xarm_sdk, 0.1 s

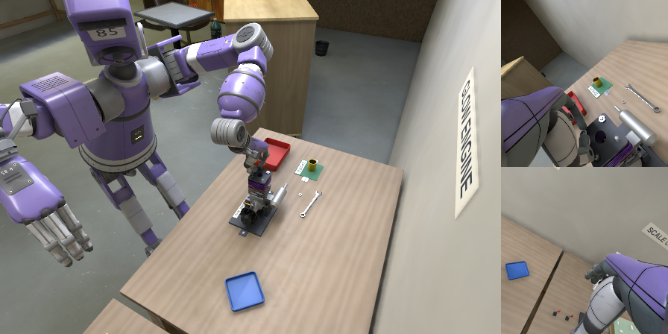R 447 -381 385, 0 0 -100, 100 0 0, 96, tips 15 -12 123, 21 106 124, 4 106 125, -13 107 122. L 468 124 158, 0 -1 -100, 3 -100 1, 2, tips 17 -34 106, 20 -58 109, 6 -45 63, -10 -42 56. Base. Camera 876 -426 796, -46 58 -68, 79 61 -1
right.set_servo_cartesian([447.2, -381.3, 384.7, 179.9, 0.0, 90.0])
right.set_gripper_position(850)
right.move_thumb(14.9, -12.0, 123.1)
right.move_index(21.1, 105.6, 124.2)
right.move_middle(3.9, 106.3, 125.3)
right.move_ring(-12.5, 106.7, 121.6)
left.set_servo_cartesian([468.1, 123.7, 158.0, 179.5, -0.3, 1.8])
left.set_gripper_position(16)
left.move_thumb(17.1, -34.3, 105.6)
left.move_index(19.6, -57.5, 108.5)
left.move_middle(6.2, -44.5, 63.0)
left.move_ring(-10.1, -42.1, 55.7)
base.move(0.0, 0.0, 0.0)

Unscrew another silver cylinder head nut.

right.set_servo_cartesian([447.0, -381.1, 384.8, 179.9, 0.0, 90.0])
left.set_servo_cartesian([468.5, 125.2, 159.5, 179.7, -0.3, -24.9])
left.set_gripper_position(48)
left.move_thumb(17.0, -32.9, 105.8)
left.move_index(19.7, -61.1, 108.5)
left.move_middle(6.2, -44.0, 64.0)
left.move_ring(-10.2, -42.1, 56.7)
base.move(0.0, 0.2, 0.0)
